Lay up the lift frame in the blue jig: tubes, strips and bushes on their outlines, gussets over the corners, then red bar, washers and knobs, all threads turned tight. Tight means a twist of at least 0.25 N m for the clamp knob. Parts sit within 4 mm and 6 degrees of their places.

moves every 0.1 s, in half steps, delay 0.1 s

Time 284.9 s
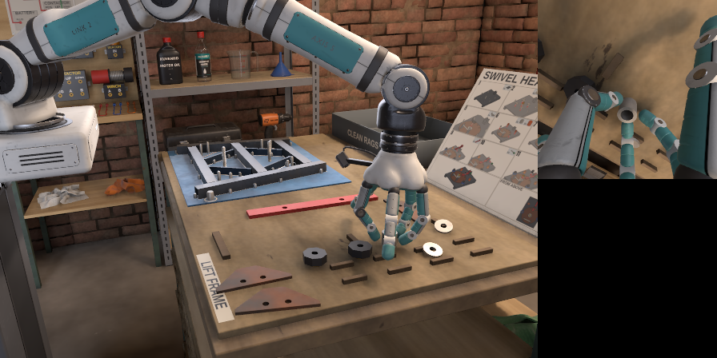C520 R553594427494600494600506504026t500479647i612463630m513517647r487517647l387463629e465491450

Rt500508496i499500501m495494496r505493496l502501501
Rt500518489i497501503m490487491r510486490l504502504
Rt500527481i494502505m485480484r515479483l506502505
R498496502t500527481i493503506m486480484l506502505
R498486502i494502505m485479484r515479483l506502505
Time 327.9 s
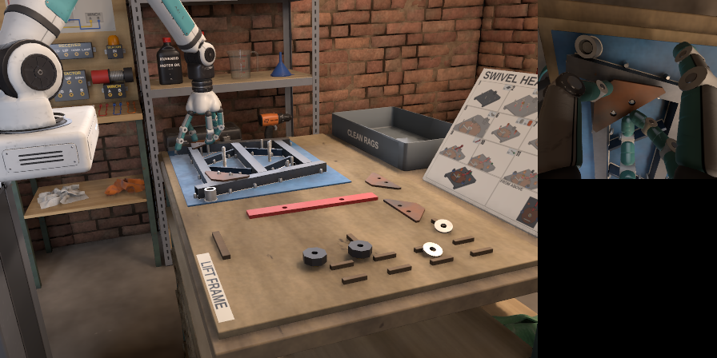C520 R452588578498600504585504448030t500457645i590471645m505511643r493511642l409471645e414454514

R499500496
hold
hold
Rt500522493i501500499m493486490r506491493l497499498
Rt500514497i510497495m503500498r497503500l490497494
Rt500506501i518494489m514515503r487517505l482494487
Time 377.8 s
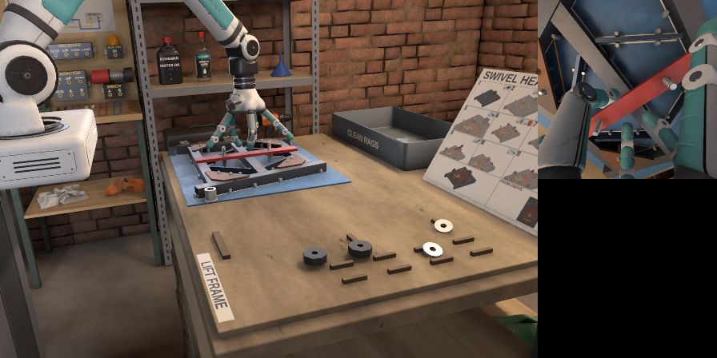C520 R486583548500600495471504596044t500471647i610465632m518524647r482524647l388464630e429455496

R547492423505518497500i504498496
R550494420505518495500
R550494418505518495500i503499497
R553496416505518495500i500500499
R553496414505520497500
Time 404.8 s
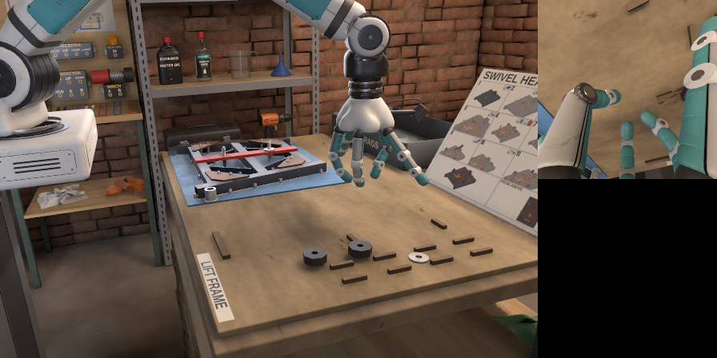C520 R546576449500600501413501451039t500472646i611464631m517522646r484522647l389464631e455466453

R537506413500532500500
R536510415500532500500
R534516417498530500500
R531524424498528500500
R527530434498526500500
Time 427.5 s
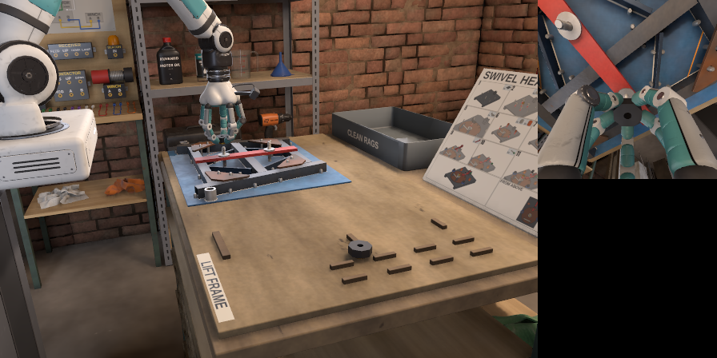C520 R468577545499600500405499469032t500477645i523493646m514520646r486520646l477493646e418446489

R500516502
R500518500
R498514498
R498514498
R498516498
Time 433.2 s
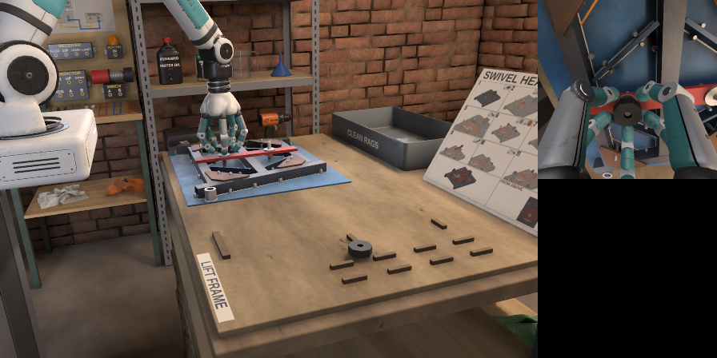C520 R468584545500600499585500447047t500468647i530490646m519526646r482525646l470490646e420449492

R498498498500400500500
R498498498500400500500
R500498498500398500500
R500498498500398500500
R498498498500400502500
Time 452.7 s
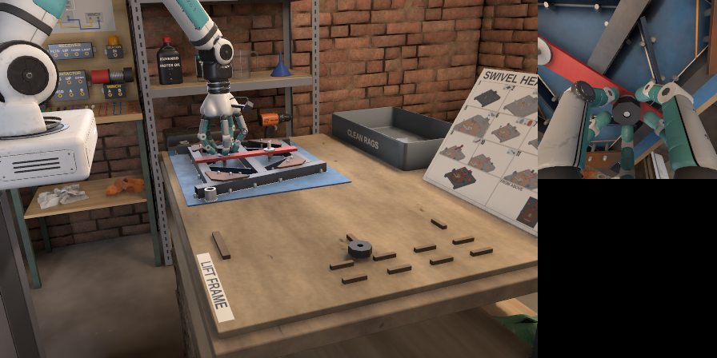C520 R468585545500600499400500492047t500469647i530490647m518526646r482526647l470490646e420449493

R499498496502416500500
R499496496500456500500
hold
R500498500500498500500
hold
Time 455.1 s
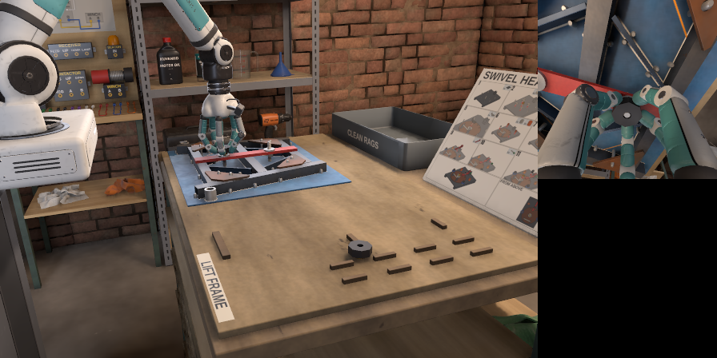C520 R468585545500600500413500549032t500475645i524493646m514519645r487519646l477493646e421449493

R497496495500602500500i463511473
R497496495500600500500
R497496495498600500500
R497496495498602500500
R497496495500602500500
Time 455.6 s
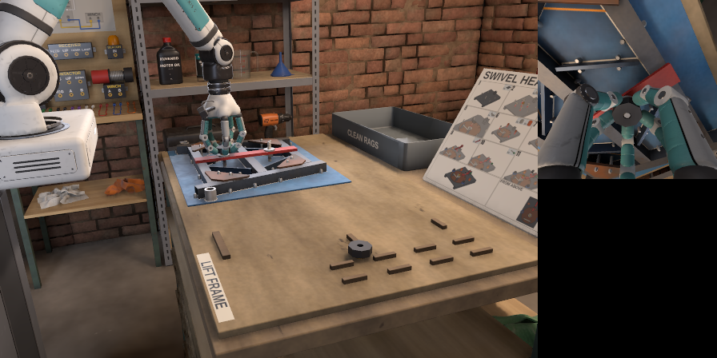C520 R468585545500600499492501600032t500476645i524492646m514519645r487519646l477493646e421449493

R497496495500602500500
R496496497500600500500
R496496497500600500500t500527483r521468472
R496496497500602500500
R496496497500602500500
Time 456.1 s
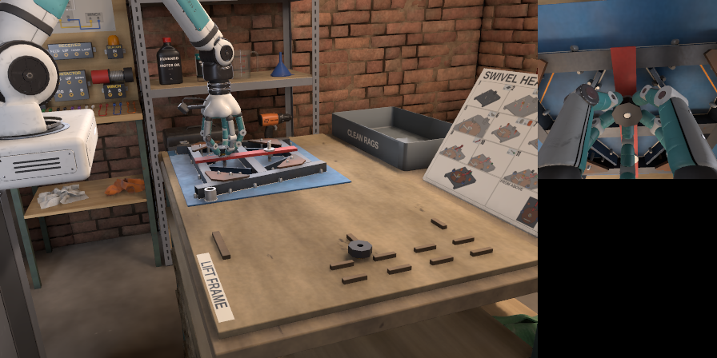C520 R468585545500600500577500563032t500476645i524492646m514519645r487519646l477493646e421449493

R496496497500600500500
R496496497500600500500
R496496497500602500500
R496496497500602500500
R496496497500602500500
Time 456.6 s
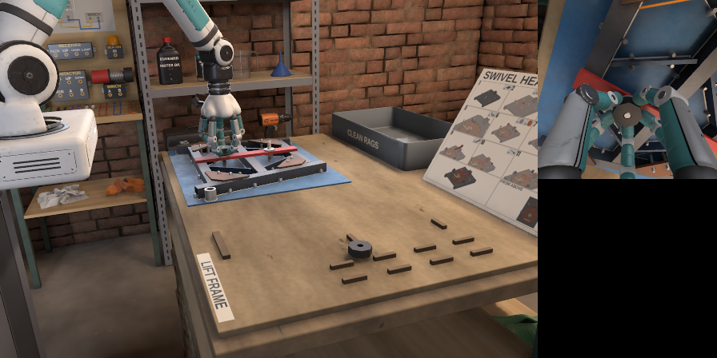C520 R468586545500600500596500472032t500476645i524492646m514519645r487519646l477493646e421449493

R496496497500602500500
R496496499500600500500
R496496499500600500500i463511473r520468472
R496496499500602500500
R496496499500602500500
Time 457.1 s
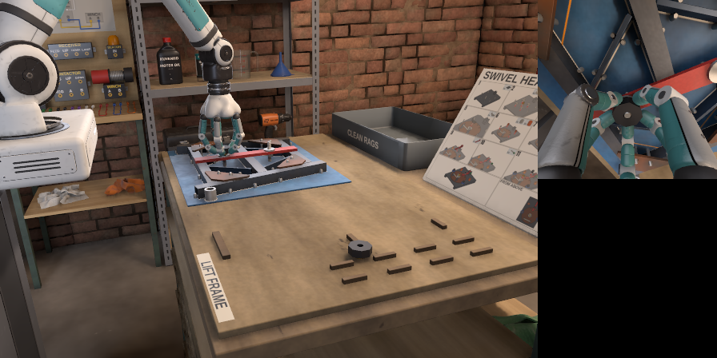C520 R468586545500600500531500405032t500476645i524492646m514519645r487519646l477493646e421449493

R496496497500600500500
R498496498500600500500
R498496498500588500500
R498496498500550500500
R498496498500516500500
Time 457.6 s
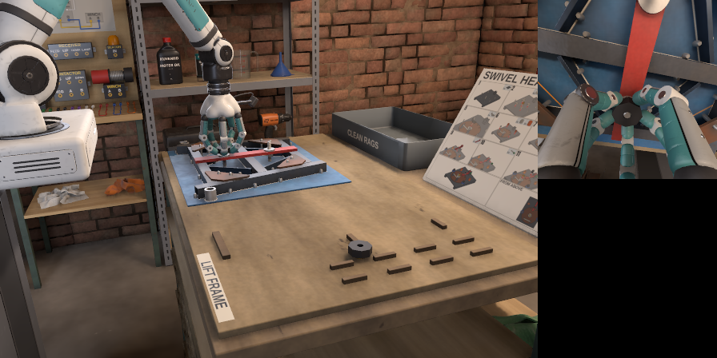C520 R468586545500600500447500415032t500475645i524492646m514519645r487519646l477493646e421449493

hold
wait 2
Ri463510473r519467472l537512471
R498494498
hold
hold
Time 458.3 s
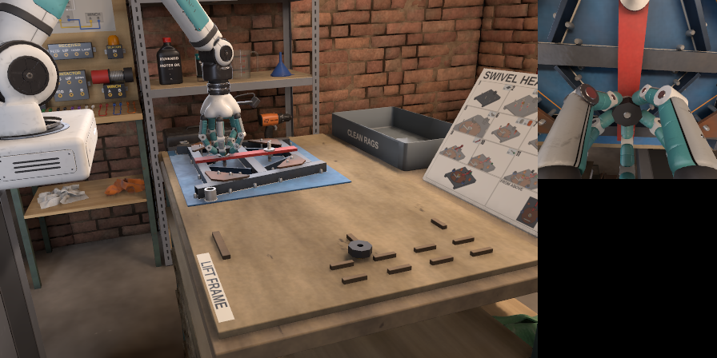C520 R468586545500600499445499416032t500475645i523491646m514519645r486519646l477492646e421449493

Rt500519490i474508484m485478484r514477484l527509483
R498494498500498500500t500505498i493502497m496494497r504494497l507502497
Rt500499500i500501500m500500501r500500501l500500501
R498494498500502500500i501500500m500501500r500501500l499500500
R498496498500502500500t500500499m500500499r500500499
R498498498500492500500t500500499i500500499m500500499r500500499l500500499
R498498498500456500500t500498499i502499499m501502499r498502499l498499499
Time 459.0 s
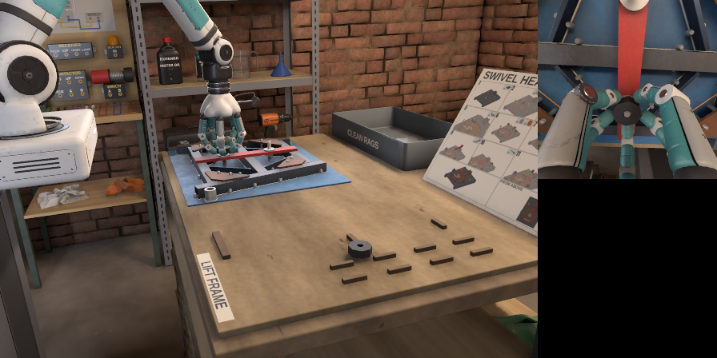C520 R468585545500600499446499416037t500473646i526491646m515521646r485521647l474492647e421449493

R498496498500418500500t500497500m502502499
R498496498502402500500
R498498498502400502500t500499500
R500498498500398500500t500500501i501500501m502502501r498502501l498500501
R500498498500398500500t500499501i501500501r498502501
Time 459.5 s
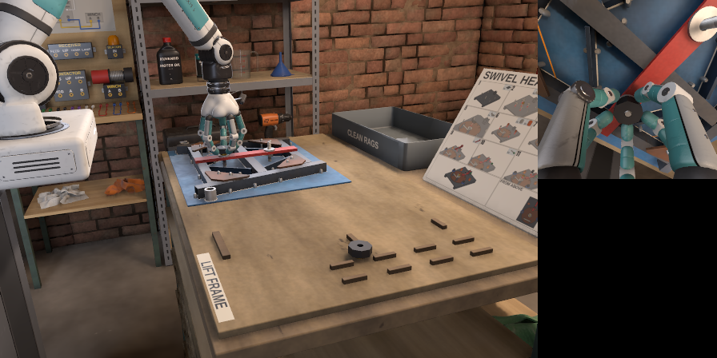C520 R468585545499600500513500401042t500470646i528490646m517523645r483523646l473491646e421449493

R498498498500398500500i501500501r499502501
R498498498500398500500i501500500m501501501
R498498498500398500500r500501500l499499500
R498498498500398502500
R498498498500398502500
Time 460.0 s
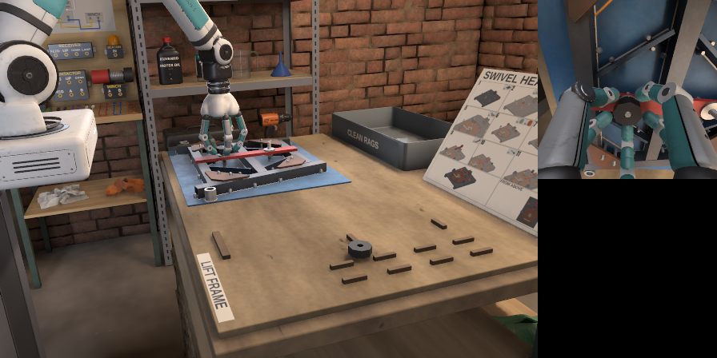C520 R468585545500600499594500465046t500469646i530490646m518525647r482525647l471491647e421449493

R498498498502398500500
R498498498502398500500
R498498498500398500500
R500498498500398500500t500499500
R498498498500398500500
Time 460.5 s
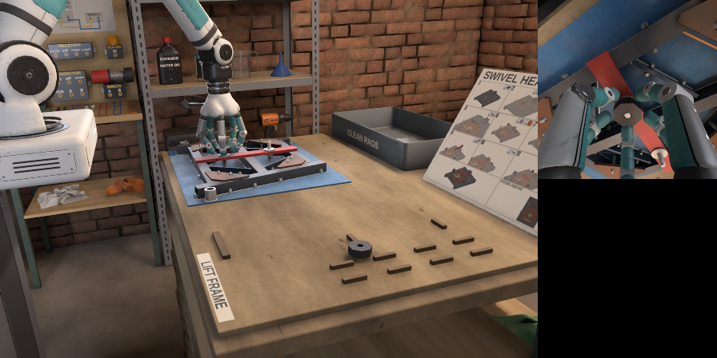C520 R468585545500600499581500558046t500469646i530490646m519525647r482525647l470490647e420449493

R498498498500398500500
R498498498500398500500
R498498498500398502500
R498498498500398502500
R500498498500398500500
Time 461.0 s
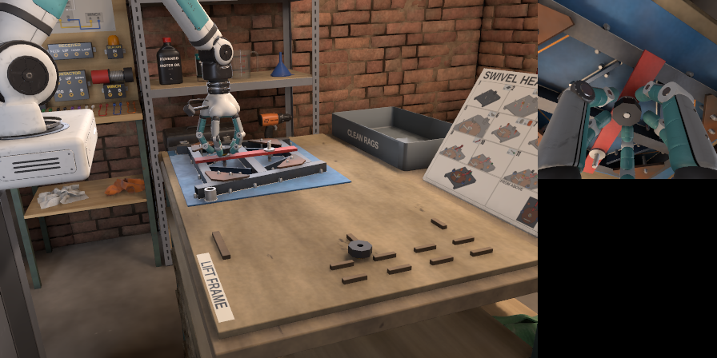C520 R468585545500600499507501600047t500468646i530490646m519525647r482525647l470490647e421449493

R498498498502400500500
R498498498502400500500
R499498496500398500500
R498498498500400500500
R498498498500432500500
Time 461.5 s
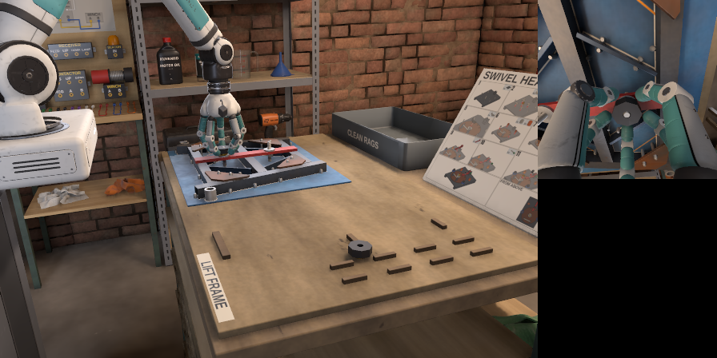C520 R468585545500600499416500554047t500468646i530490646m519525647r482525647l470490647e421449493

R498498498500474500500
hold
hold
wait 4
R500500498
hold
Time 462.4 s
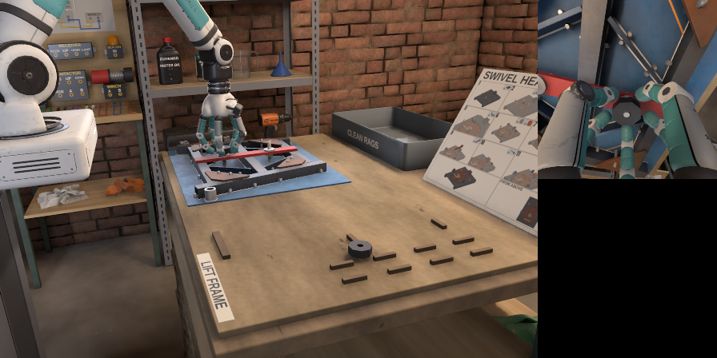C520 R468585545500600499407500536047t500468646i530490646m519525647r482525647l470490647e421449493

R498498498
hold
Rt500503500i498501500m498498500r502498500l503501500
Rt500506500i495502500m497496500r503496500l505502500
Rt500509500i492503500m497496500r503496500
Rt500505500i496501500m497496500r503496500l505502500
R498498498500516500500t500499500i496501500m497496500r503496500l505502500
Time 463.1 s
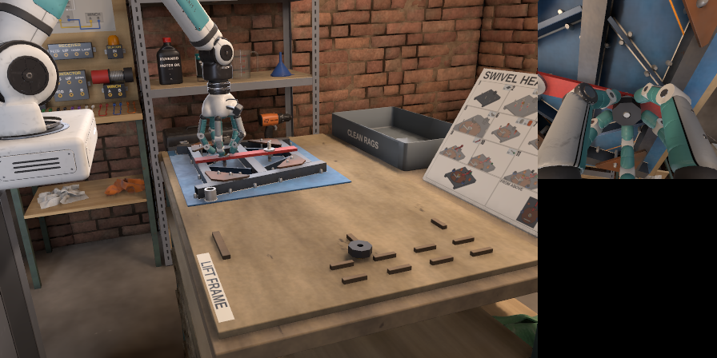C520 R468585545500600499407500536038t500473647i525492647m516522647r484522647l474492647e421449493

R498498498500556500500t500504498i495501498m497496498r503496498l505501498
R498500498500588500500t500517492i480507489m487483489r512483489l520506489
R498500498500598498500t500525486i470511480m481476480r517475480l530509479
R498498498500600498500t500527484i467512476m479473477r519472477l534510476
R498496498500602500500t500528482i465513473m478470473r521469473l537509473
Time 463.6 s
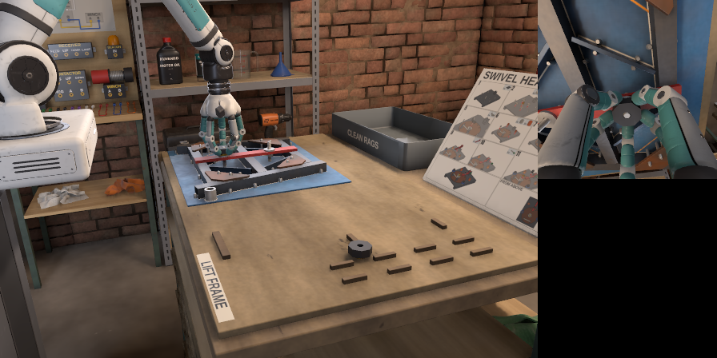C520 R468586545500600499448501586033t500475646i523492646m515519646r486520646l476494646e421449493

R498496498500602500500t500529481i464513472m477469472r521468472l538509471
R498496498500600500500l538508471
R498496498500600500500t500529482l538508472
R498496498500602500500
R498496498500602498500
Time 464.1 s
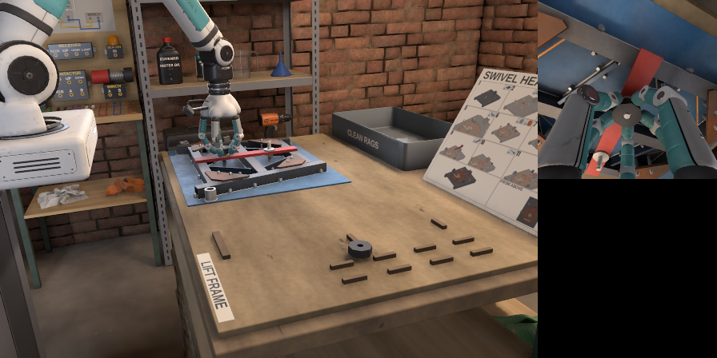C520 R468586545499600499532501595032t500476646i522492645m514520646r486520646l476494646e421449493

R498496498500600498500
R498496498500600500500t500528483i466514474m479470474r520469474l537507473
R498496498500602500500t500523487i471512480m482474480r517473479l533505479
R496496497500602500500t500524486i470513479m481473479r518472478l534505478
R496496497500600500500t500521489i474512483m483477483r515475483l530503482
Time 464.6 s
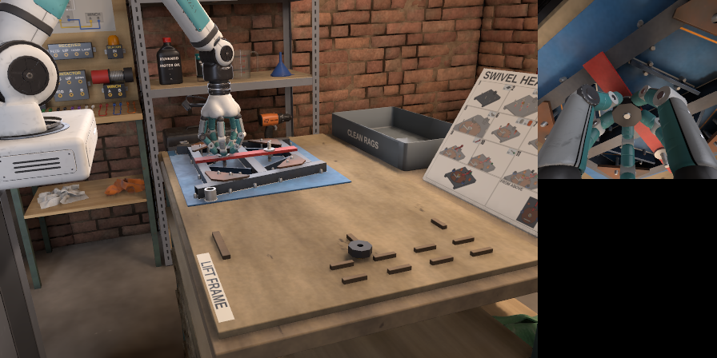C520 R468586545500600499598500518032t500476646i522492645m515519646r487520646l476494646e421449493

R496496497500600500500t500523487i471513480m481475480r516472479l533504479
R496496497500602500500t500527483i466515474m477471474r518468474l538504473
R496496497500604500500t500529482i465516472m476470472r518466472l539504471
R498496498500604500500i465518472m474471472l539501472
R498494500498604500500i466521472m472473472r514464473l540497472
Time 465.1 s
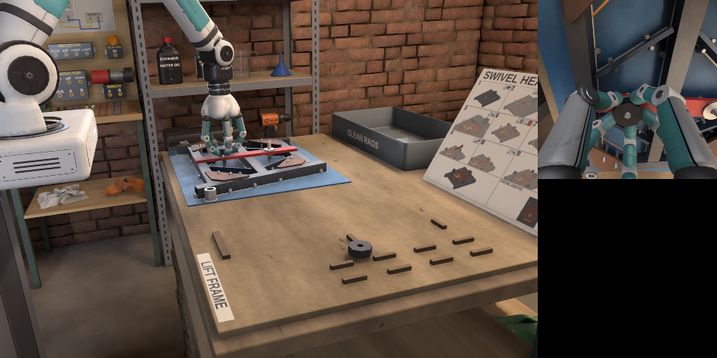C520 R468586545499600500572500430032t500476646i521487645m519516645r492522645l476499645e421449493

R498494500498588500500i467524472m469475472r510463473l540493473
R500494498500550498500i469527472m466477472r507460473
Ri473530473m465480473r504457472l540494472
Ri474532474m464482474r502456472l541492472
Rt501527483i475534474m463482474r501456472l541491472
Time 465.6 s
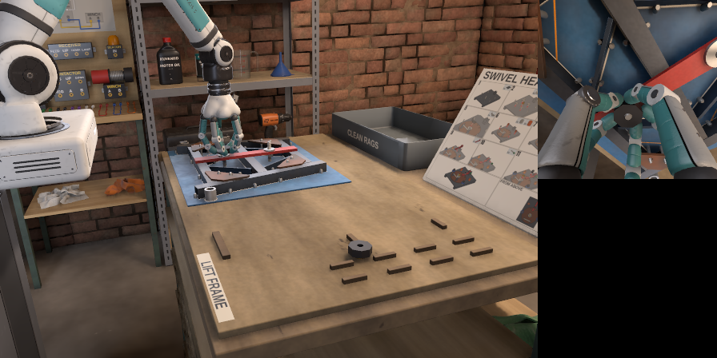C520 R468586546500600500531500405032t500478645i517484644m521512645r497525644l477497645e421449493

R499494496500514500500t501527483i476535474m463483474r500455472l541490472
R499494496500536500500t501526483i476536473m462483473r499454471l541489471
R497494495498554500500t501526483i477537473m462484473r498453470l542489471
R497494495498560498500t501527483
R497494495500554498500t501527483m461484473l542489470
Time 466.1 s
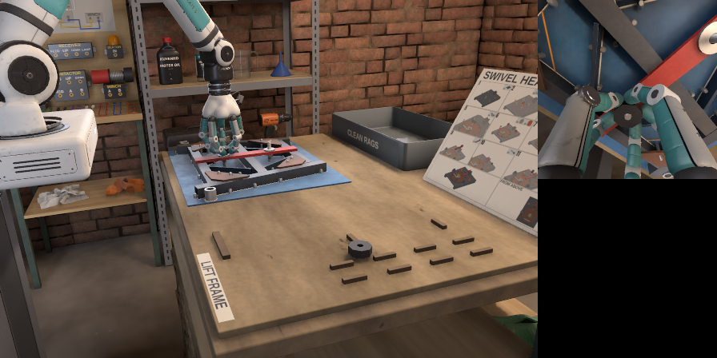C520 R468586546499600499511500401032t500478645i517484644m521513645r497525644l476495645e421450493

R497494495500534500500t502527483m460485473l543488470
Rt500525483i471516475m473476474r511462473l522529479
Rt500523485i473501481m480478478r515464474l518533482
Rm484478480l517533482
Rt500514492i484501490m489486489r511478487l514519490
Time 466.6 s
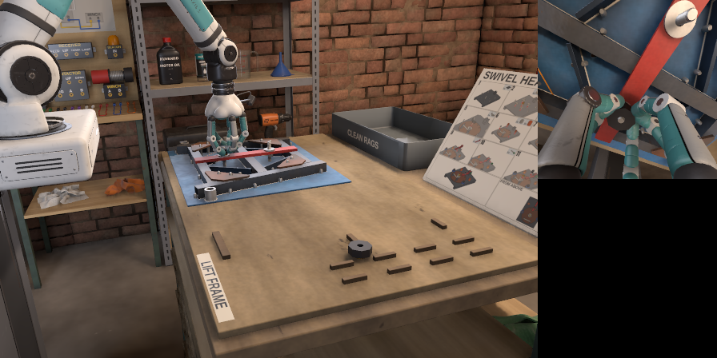C520 R471586545500600500486500401026t500480644i514503641m511513643r494525645l491477640e421450493

Rt500502499i497501498m497497498r500495499l503502499
R478496496500498502500t500499500i500501499m498500499r497499500l500498499
Rt500499500i499501499m498500499r497499500l500498499
Rt500500499i497500498m496500498r496499500l499499499
Rt500501499i495500498m495499498r497499500
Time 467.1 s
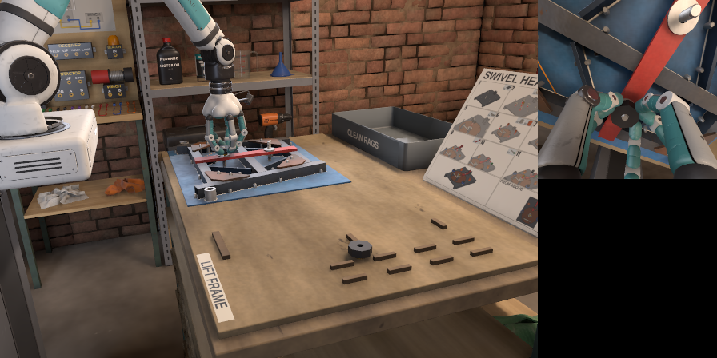C520 R469585546500600500486500401035t500476646i522503643m518515645r494528646l489475641e421449493

R491502496500486502500t500498499i496499497m495500497r495501500l498499500
R491502496500452502500t500496500i502495499m498504499r493502500l491505503
R491500496500426502500t500495500i506493501m499507500r490500500l488510504
R494500497500416500500t500495501i505486503m499508501r493498501l489509504
R496500497500414500500i505486503m498509502r496497501l491507503
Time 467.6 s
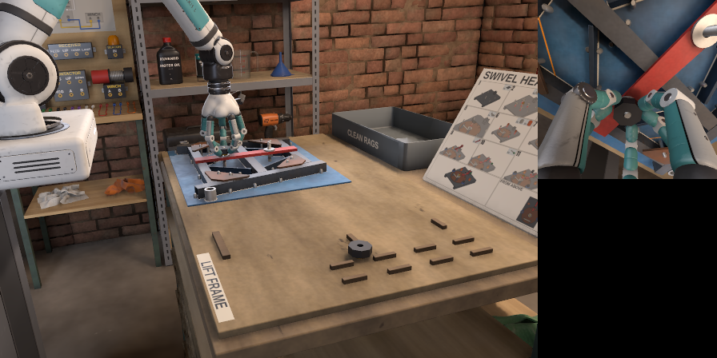C520 R468585545500600500524500403044t500471646i528499644m519521645r484528646l479481644e420449493

R498498498500414500500i503491502m499505502l494507502
R500498498500416500500i501499501m501501501l495506501
R501498496500416502500
R499498496500430502500
R498498498500464500500
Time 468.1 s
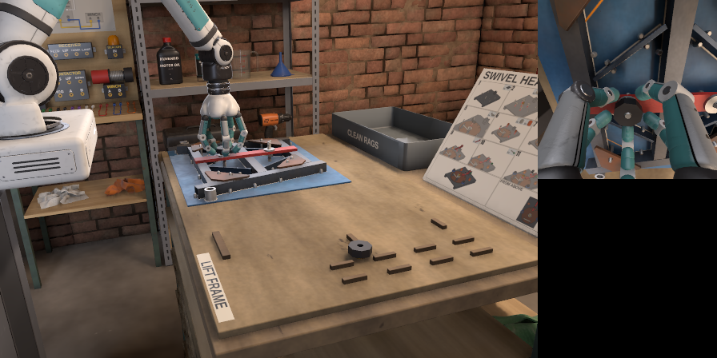C520 R468585545500600499587500450047t500469646i530489646m519526647r482526647l471490646e421449493

R498498498500490500500
hold
hold
R498498498502500500500t500502500i498501500m499498500r502497500l502501500
Rt500505500i494502500m497495500r503495500l505502500
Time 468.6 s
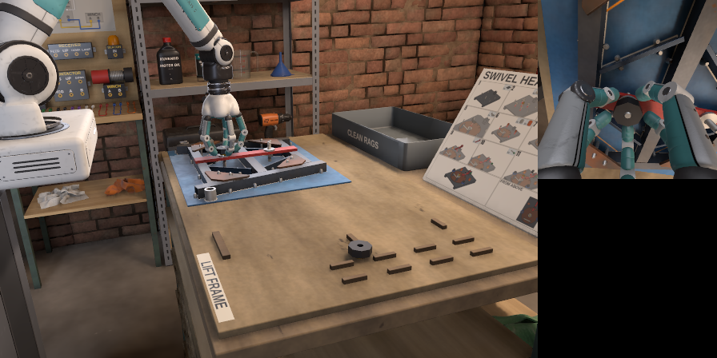C520 R468585545499600499591500459047t500469646i530490646m519526646r482526647l470490646e421449493

Rt500509500i491503500m495493500l508503500
R498496498500506500500t500504500i495502500m497496500r503495500l504501500
R498498498500532500500t500504500i495502500m500500499r503495500l504501500
R498498498500560498500t500505497i491503496m494492496r505492496l508502496
R498498498498574498500t500517491i476509486m484479486r514479486l523507487
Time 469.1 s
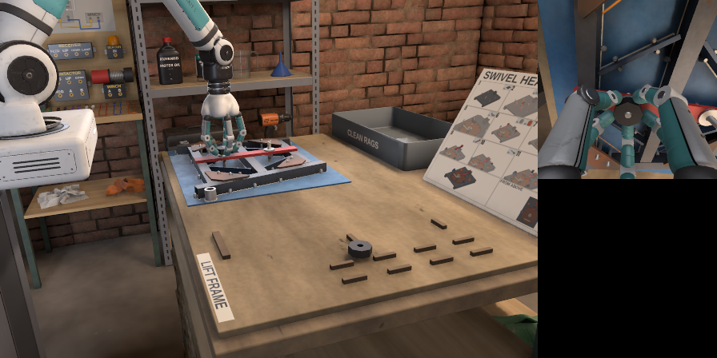C520 R468585545499600500583500444037t500475647i524490647m516522647r485522648l475492647e421449493

R500498498500576500500t500526484i465515473m477470475r520468473l534511475
R500496498500576500500t500528482i464519470m474470472r518464470l536509473
R499496496500572500500i467523471m472473473r515462470l538503473
R499494496500546500500i470526473m468477474r511461472l539497474
Ri473529474m465481475r507459472l539490475
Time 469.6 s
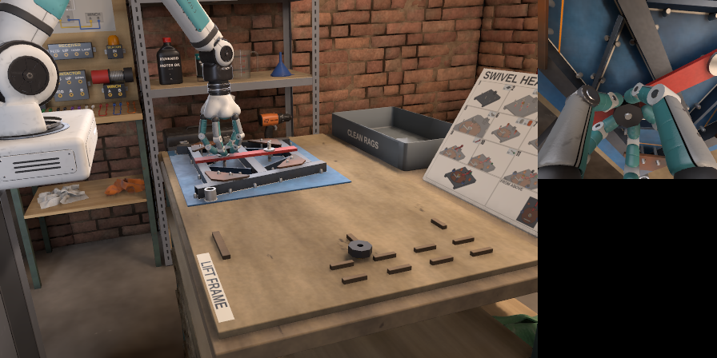C520 R468586545499600499531500405033t500477645i516483644m523512644r497525645l477503644e421450493

Ri474532474m463482475r505458473l539487475
R501492496500504498500i474533474m462483475r504458472l540485474
Rt501527482i475535473m461484474r503457471l540484473
Rt501527482i475536473r503456471l541481473
R501494496500508500500t501527482i476537472m460485474r502456471l541479472
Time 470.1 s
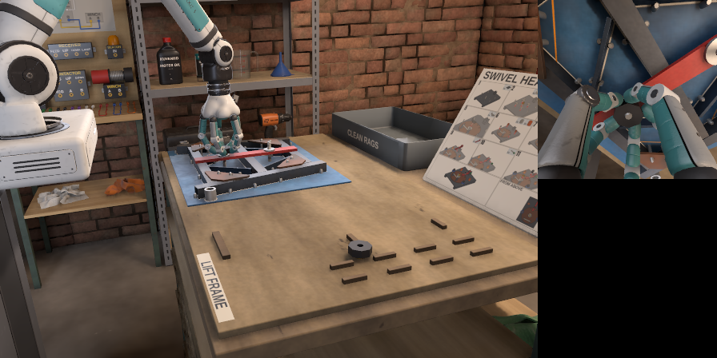C520 R468586545500600500529500404033t500477645i517483644m522512644r495524645l477503644e421449493

R499494496500528500500t501527482i476539472m459486474r502456470l541477472
R499494496500552500500t501527482m458487473r501455470l541476471
R501494496500562500500t501528482m456488473r500454470
R501494496500560500500t501528482m455489473
R495492495500540500500t501528481i479538474m456492475r500453469l543472471
